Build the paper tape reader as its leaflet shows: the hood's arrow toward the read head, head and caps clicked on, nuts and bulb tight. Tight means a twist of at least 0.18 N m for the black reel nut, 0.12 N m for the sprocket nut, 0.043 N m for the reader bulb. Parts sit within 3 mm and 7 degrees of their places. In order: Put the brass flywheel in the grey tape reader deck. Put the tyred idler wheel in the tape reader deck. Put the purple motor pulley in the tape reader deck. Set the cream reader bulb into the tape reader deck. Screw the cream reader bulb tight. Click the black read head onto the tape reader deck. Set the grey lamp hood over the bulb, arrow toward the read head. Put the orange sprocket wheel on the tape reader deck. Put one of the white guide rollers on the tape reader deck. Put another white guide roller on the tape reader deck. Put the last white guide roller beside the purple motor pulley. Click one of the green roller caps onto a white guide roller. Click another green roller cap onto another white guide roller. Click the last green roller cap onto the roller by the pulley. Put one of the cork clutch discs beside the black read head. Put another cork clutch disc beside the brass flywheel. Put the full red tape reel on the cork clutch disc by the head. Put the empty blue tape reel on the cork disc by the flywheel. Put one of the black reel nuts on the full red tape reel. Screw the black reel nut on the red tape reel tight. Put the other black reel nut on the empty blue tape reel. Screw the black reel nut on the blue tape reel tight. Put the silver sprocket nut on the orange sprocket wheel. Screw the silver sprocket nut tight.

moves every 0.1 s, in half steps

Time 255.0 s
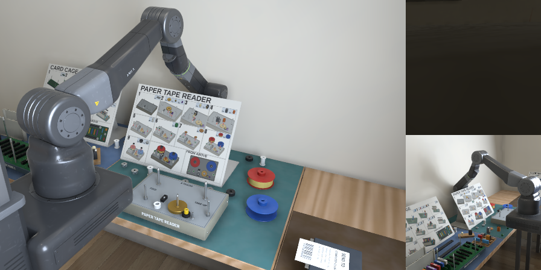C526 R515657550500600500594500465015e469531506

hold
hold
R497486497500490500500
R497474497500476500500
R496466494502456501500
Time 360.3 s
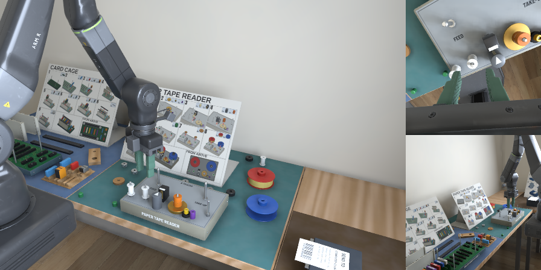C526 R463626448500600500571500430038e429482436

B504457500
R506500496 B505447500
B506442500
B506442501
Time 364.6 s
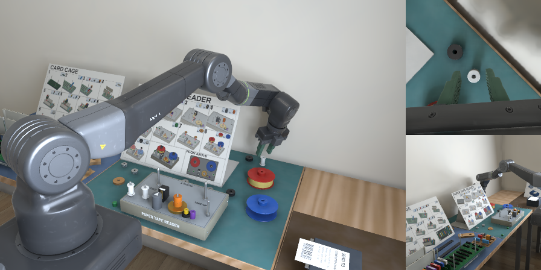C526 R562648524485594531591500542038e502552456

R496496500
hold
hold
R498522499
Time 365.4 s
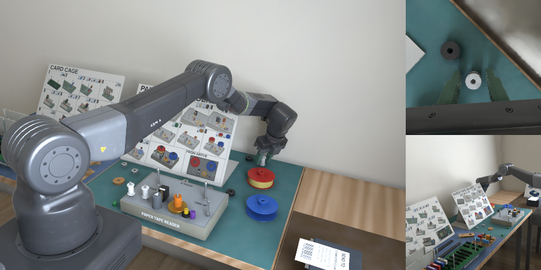C526 R562657524485594531590500543038e503559457

hold
hold
hold
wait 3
R498472499
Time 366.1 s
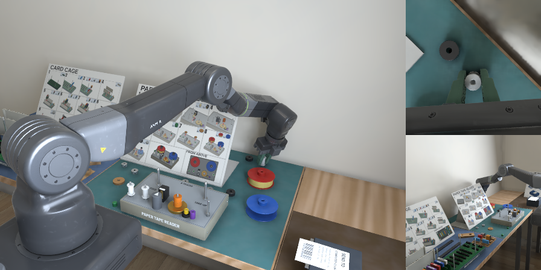C526 R562659524485594531591500542021e503560457

R496444499
R495422496
R490418487
R476416462
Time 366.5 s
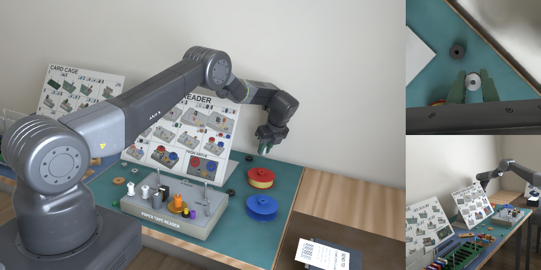C526 R562647524486594531591500542021e502548455

R460420434
R446436409
R438458397
R432476391
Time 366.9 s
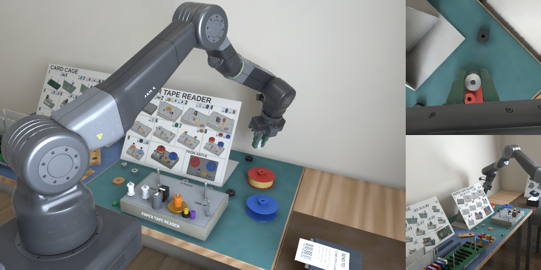C526 R553632508486594532591499542021e496520446

R431486388
R431494386
R431498386
R431498388
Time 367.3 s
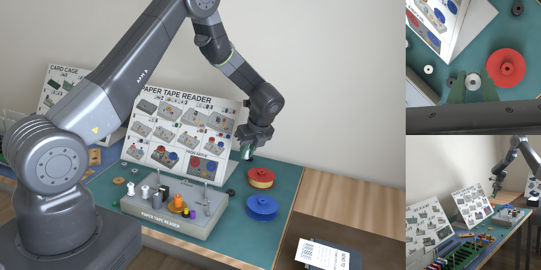C526 R538630485486594532591500542021e491503434

R433498387
R433500387497500501500
R431500386
R432500389
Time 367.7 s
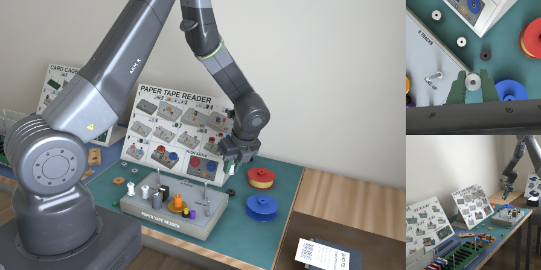C526 R522630458485594531591500542021e487493424

R433502393
R441504405
R452506421
R465508443
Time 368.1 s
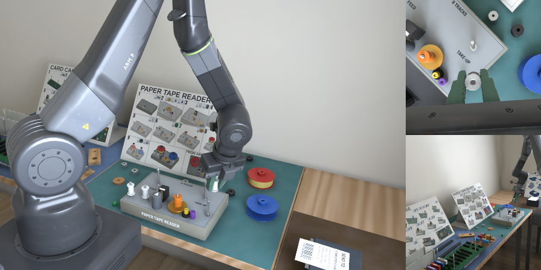C526 R510631437485594531591500542021e485488414

R476510462
R488508482
R496506494
hold
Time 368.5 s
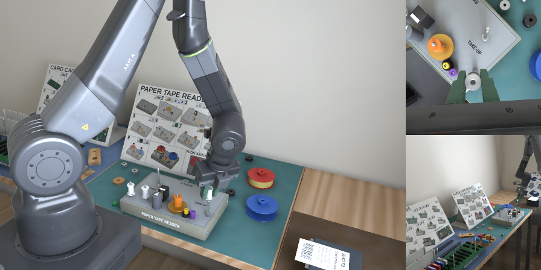C526 R507632432485594531591501542021e487488413

hold
hold
R497500501
R497504501
R497506501
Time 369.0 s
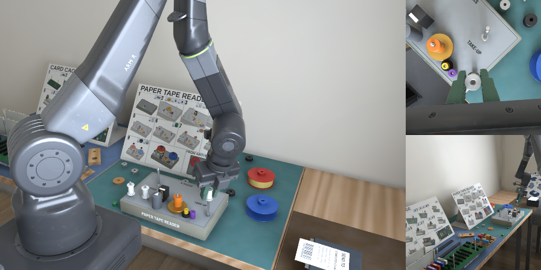C526 R507633432485594531591501542021e487488413

R497508501
R498510499
R498510499
R498510499
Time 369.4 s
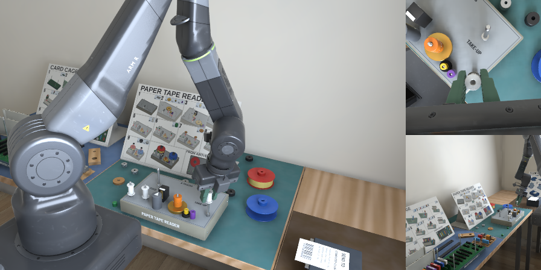C526 R507635433485594531591501542021e489490414

R498510499
R498510499
R496508499
R496508499
